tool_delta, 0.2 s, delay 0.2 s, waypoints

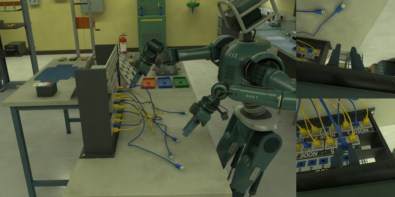R -88 470 1389, -54 84 -3, 8 1 -100, 13. L 128 557 1058, -58 81 7, -12 -1 -99, 25. Base. Camera 1615, -1 37 93, 100 3 0

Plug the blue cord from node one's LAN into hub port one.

R479496517505499508487 L500501500500500500500 B500500500
